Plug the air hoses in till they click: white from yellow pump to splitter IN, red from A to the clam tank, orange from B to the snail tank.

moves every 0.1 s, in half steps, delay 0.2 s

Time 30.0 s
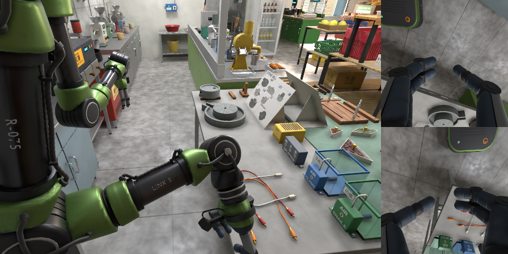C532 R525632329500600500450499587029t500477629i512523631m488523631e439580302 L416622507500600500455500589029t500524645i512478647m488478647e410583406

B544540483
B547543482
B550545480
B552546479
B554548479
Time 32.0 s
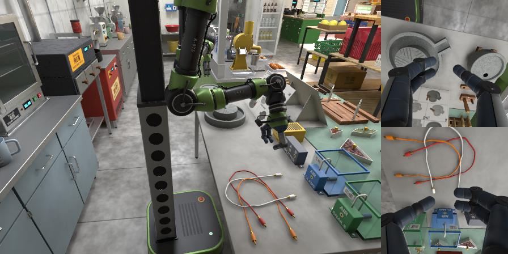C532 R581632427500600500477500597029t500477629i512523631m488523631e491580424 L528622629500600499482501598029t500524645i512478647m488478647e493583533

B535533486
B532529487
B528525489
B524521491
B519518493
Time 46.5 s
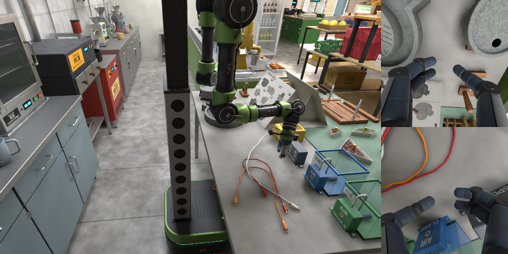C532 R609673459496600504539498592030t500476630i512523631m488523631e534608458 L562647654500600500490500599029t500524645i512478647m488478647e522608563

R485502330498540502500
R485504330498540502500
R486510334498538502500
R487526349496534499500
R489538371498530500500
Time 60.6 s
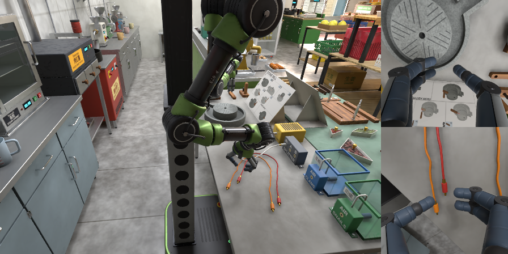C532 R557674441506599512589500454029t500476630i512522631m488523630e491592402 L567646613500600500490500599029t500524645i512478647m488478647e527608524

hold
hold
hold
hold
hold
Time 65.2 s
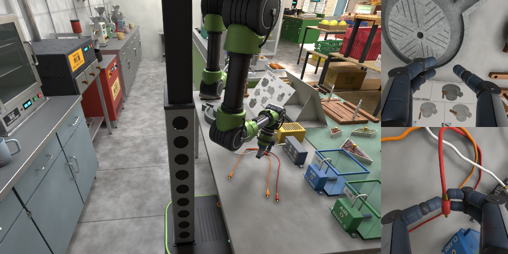C532 R593677471514596524558473577006t500489627i512511630m488513630e532607410 L567646614500600500490500599029t500524645i512478647m488478647e527608524

R585512564477412512500
R589526556486424507500
R580536540493442503500
R563540523500464500500
R541532510
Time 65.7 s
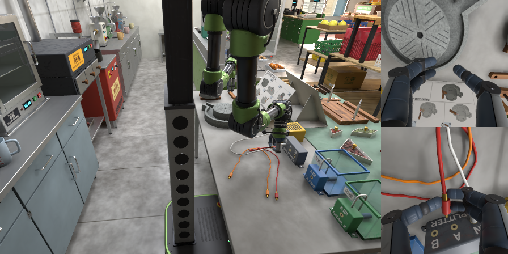C532 R610680484497599515502485599006t500489627i512511630m488513630e551607429 L567647614500600500490500599029t500524645i512478647m488478647e527608524

hold
hold
R500502498500500498500
hold
R498500500500500498500
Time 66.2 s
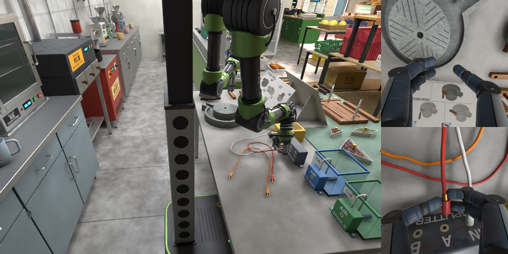C532 R617685486495599515490484598006t500489627i512511630m488513630e558605436 L567647614500600500490500599029t500524645i512478647m488478647e527608523

hold
hold
R498498498
hold
hold
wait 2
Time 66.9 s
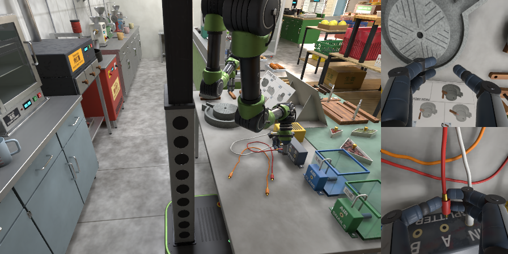C532 R617685486496599515490484598006t500489627i512511630m488513630e558605436 L567647614500600500490500599029t500524645i512478647m488478647e527608524

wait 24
R520500494501496496500
R539500489501494494500
R545500490
R536500493
R523498498
R516498499
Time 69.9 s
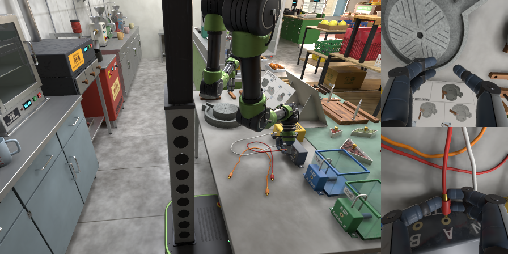C532 R622686485498599516488484598006t500489627i512511630m488513630e560604436 L567647614500600500490500599029t500524645i512478647m488478647e527608524

R516498499
R522498500500500500500
R528496501
R532496502
R530496502
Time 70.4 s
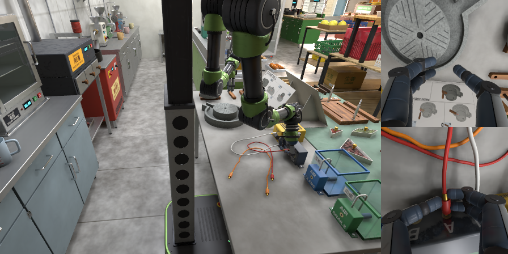C532 R625686485498599515487485598006t500489627i512511630m488514630e562604438 L567646614500600500490500599029t500524645i512478647m488478647e527608524

R526496503
R508496500
R496496499
R494496499
R494498499500500498500
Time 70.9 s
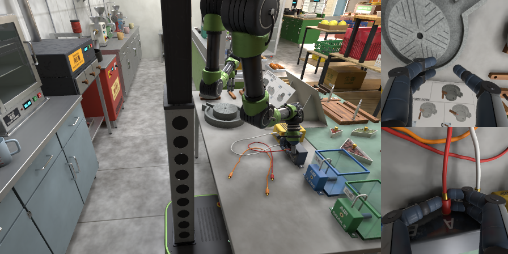C532 R627686485498599515487485598006t500489627i512511630m488514630e564603439 L567647614500600500490500599029t500524645i512478647m488478647e527608524

hold
hold
hold
hold
Rt500515489i500486492m500485492
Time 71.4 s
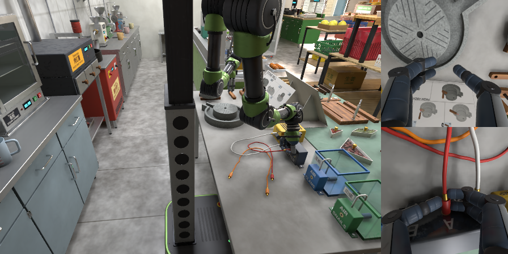C532 R626686485499599515487485598006t500489627i512511630m488513630e563603438 L567647614500600500490500599029t500524645i512478647m488478647e527608524

Rt500505496i500496496m500494496
Rt500493501i500507499m500505499
Rt500488502i500511500m500509500
Rt500487503i500512501m500510500
R498498498t500491502i500508501m500507501
Rt500497501i500503501m500503501
hold
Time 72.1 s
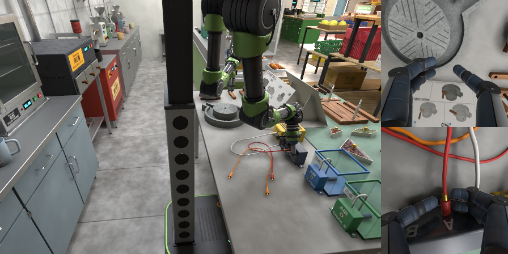C532 R626686485499599515487485598024t500479629i512520630m488520630e563603438 L567647614500600500490500599029t500524645i512478647m488478647e527608523

R498490500t500501500
R496472499
R480450496500504500500
R457432491500510500500
R437436488502526498500
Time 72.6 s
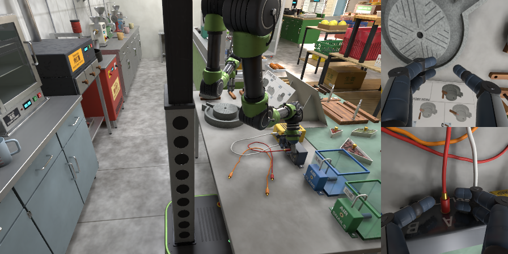C532 R626683485499599515487485598030t500476630i512523631m488523631e562604438 L567647614500600500490500599029t500524645i512478647m488478647e527608524

R430452484505550493500m500499500
R432472483512572490500
R440488482519586487500
R449496482525594489500
R452500482526600493500
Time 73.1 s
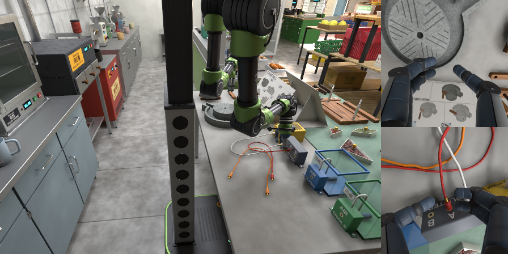C532 R615674483508598518514481597029t500476630i512523631m488522631e553606431 L567647614500600500490500599029t500524645i512478647m488478647e527608524

R454500483524606501500
R456500485521610508500
R458500486517612518500
R460500488511612525500
R460500488506608532500
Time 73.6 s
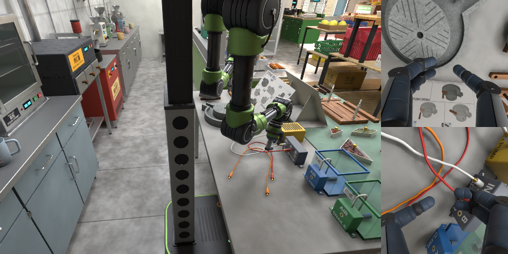C532 R606673480525594521572467561029t500476630i512523631m488522631e543608421 L567647614500600500490500599029t500524645i512478647m488478647e527608524

R460500488499604536500
R462498488494594540500
R465500489490582539500
R471498490489564533500
R477500491491546525500
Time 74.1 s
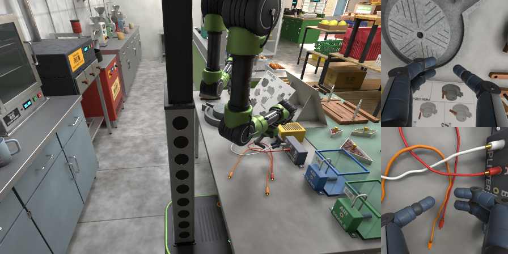C532 R598674478515599507599486496029t500476630i512523631m488522631e541608419 L567647614500600500490500599029t500524645i512478647m488478647e527608524

R485500493495530517500
hold
hold
hold
hold
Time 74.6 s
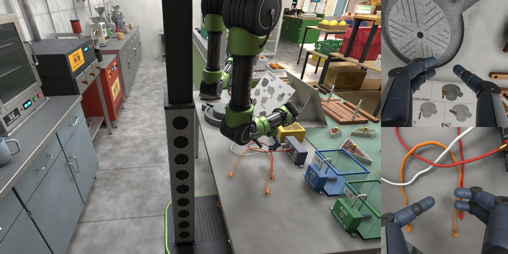C532 R595674477501600500595499470029t500476630i512523631m488522631e542608420 L567647614500600500490500599029t500524645i512478647m488478647e527608524

hold
hold
R496498499
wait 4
R498498498 B500496500
B500484500
B499467500
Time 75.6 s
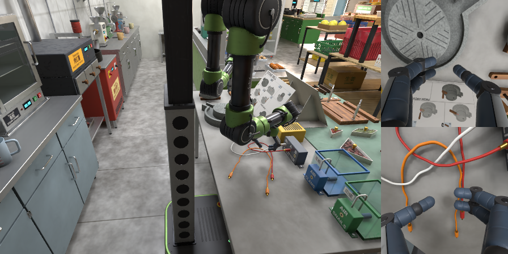C532 R594674477501600500595500470029t500476630i512523631m488522631e542608420 L567647614500600500490500599029t500524645i512478647m488478647e527608524

B499453500
R499500485 B499447500
B499448500
B499456500
B500470500
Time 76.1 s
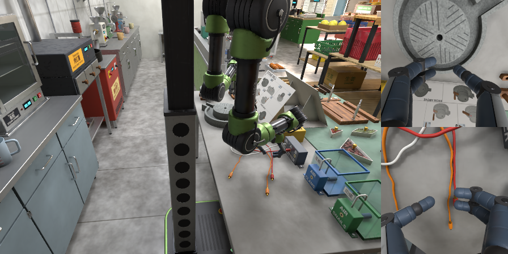C532 R596674459501600500595500470029t500476630i512523631m488522631e543608402 L569646597500600500490500599029t500524645i512478647m488478647e528608506

hold
hold
hold
hold
hold
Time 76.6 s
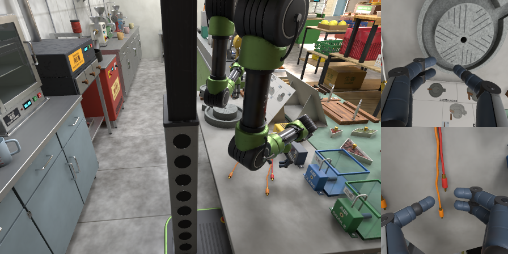C532 R597674446500600501595500470029t500476630i512523631m488522631e545608390 L570646584500600500490500599029t500524645i512478647m488478647e530608494

hold
hold
hold
hold
hold
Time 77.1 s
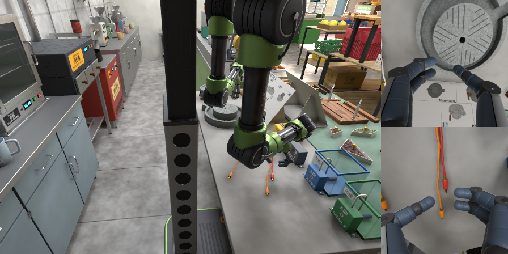C532 R597674446500600500595500470029t500476630i512523631m488522631e545608390 L570646584500600500490500599029t500524645i512478647m488478647e530608494

hold
hold
hold
R498512489m500499500
R500528482t500503499i500497499m500497499
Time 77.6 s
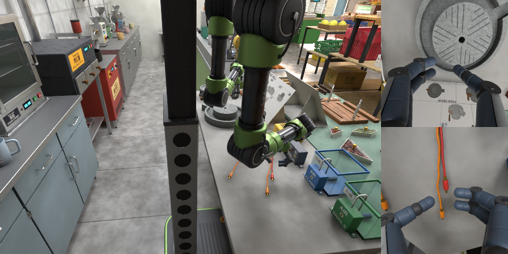C532 R597674447501600500595500470029t500476630i512523631m488522631e545608390 L570647585500600500490500599029t500524645i512478647m488478647e530608494

R498550469t500502500i500498500m500498500
R500566461t500504498i500497499m500497499
R498578459t500500501i500500501m500499500
R499580463i500499500m500501500
R499568473500498500500t500499501m500501500
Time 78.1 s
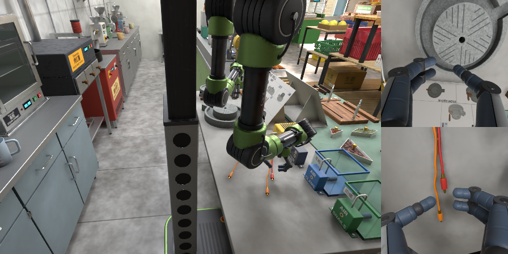C532 R597680443500600500595500470025t500478629i512521630m488520630e544608389 L570647585500600500490500599029t500524645i512478647m488478647e530608494

R499554485
R495532503
R495516517
R495504526
R499500526
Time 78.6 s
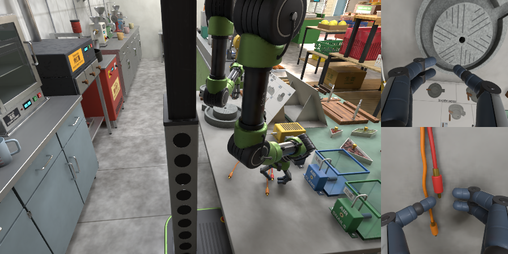C532 R597693438500600500596500470025t500478630i512520631m488520630e545608390 L570647584500600500490500599029t500524645i512478647m488478647e530608494

R501500525
R503500525
R504502523
R504502519
R502502513
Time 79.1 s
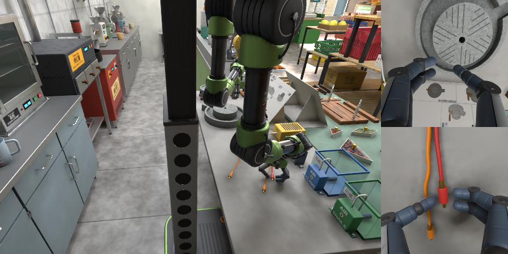C532 R597694444500600500596500471025t500478630i512520631m488520630e548608392 L570647584500600500490500599029t500524645i512478647m488478647e530608494

hold
hold
R498500500
hold
hold
hold
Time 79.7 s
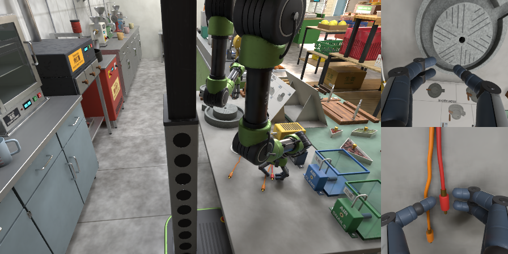C532 R598694446500600500596500471024t500479629i512520631m488520630e550608393 L570647584500600500490500599029t500524645i512478647m488478647e530608494

R500502502
R501502504
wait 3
Rt500499501
hold
hold
Rt500504501i500495500m500495500
hold
Rt500504500i500495500
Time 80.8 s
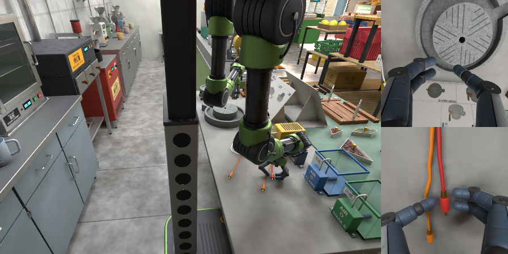C532 R598694447500600500596500471024t500479629i512520631m488520630e550608394 L570647584500600500490500599029t500524645i512478647m488478647e530608494

Rt500505500i500495500m500495500
Rt500505500i500495500m500495500
Ri500495500m500495500
Rt500499501i500495500m500501500
Rt500503498i500498498m500497498
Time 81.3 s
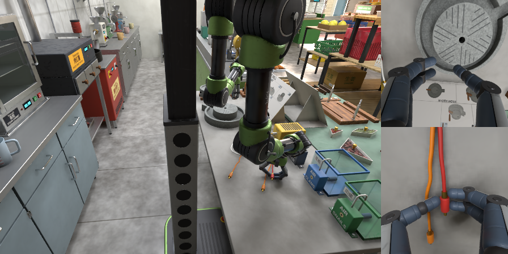C532 R598694447500600500596500471010t500486629i512513631m488514631e550608394 L570647584500600500490500599029t500524645i512478647m488478647e530608494

Rt500511493i500492495m500491495
Rt500518486i500487491m500485491
R500490498t500520485i500485490m500484490
R503470496t500518487i500485491
R509442494500496500500m500484491
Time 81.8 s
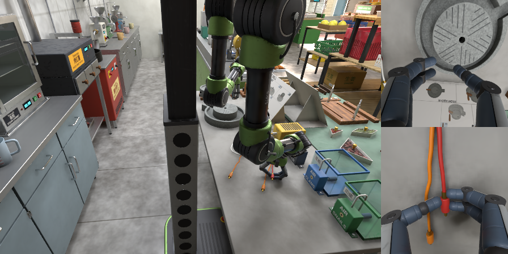C532 R598695447500600500596500471007t500488627i512511630m488513630e550608394 L570647584500600500490500599029t500524645i512478647m488478647e530608494

R514416489500490500500
R522410482504474491500
R525424476511454476500
R528448473513434464500
R528470471512416460500
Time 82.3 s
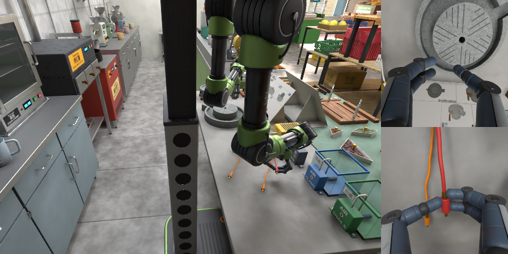C532 R601682445502600502598498478006t500489626i512511630m488513630e549608392 L570647584500600500490500599029t500524645i512478647m488478647e530608494

R528484471506404460500
R528494473499394465500
R527498475491388474500
R527502475483384482500
R527502477475384491500
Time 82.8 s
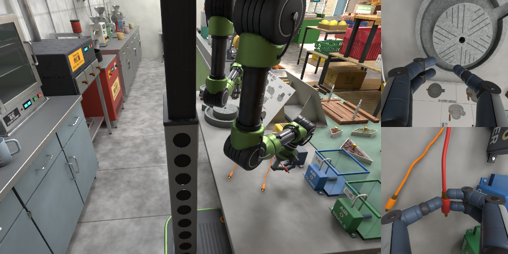C532 R608677440522596516589473536006t500489626i512511630m488513630e542608388 L570646584500600500490500599029t500524645i512478647m488478647e530608494

R529504477469388500500
R533506478465394511500
R539508479461402521500
R543516480464412526500
R548526483471422521500
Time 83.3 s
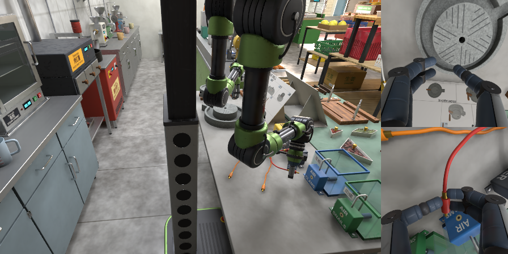C532 R614678436512598514537483591006t500489626i512511630m488513630e546608390 L570646584500600500490500599029t500524645i512478647m488478647e530608494

R547534487483438515500
R542536492493458507500
R531530496
hold
hold
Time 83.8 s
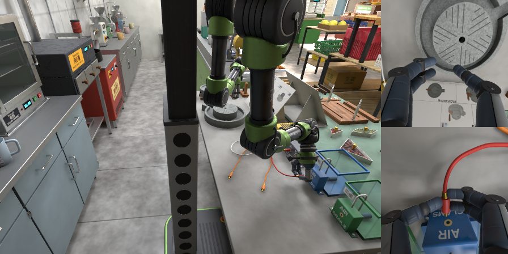C532 R623684433497600500493500600006t500489626i512511630m488513630e557606399 L570647585500600500490500599029t500524645i512478647m488478647e530608494

hold
hold
R498500498
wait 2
R511498498498494500500
R523496498498488500500
R529496500498488500500
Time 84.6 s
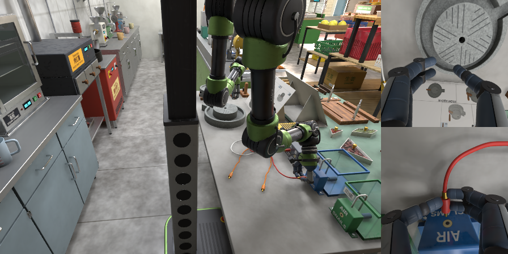C532 R624685433497600500491500600006t500489626i512511630m488513630e558606400 L570647584500600500490500599029t500524645i512478647m488478647e530608494

R524498501
R518498502
R516500501
R518498500
R524496501500500500500
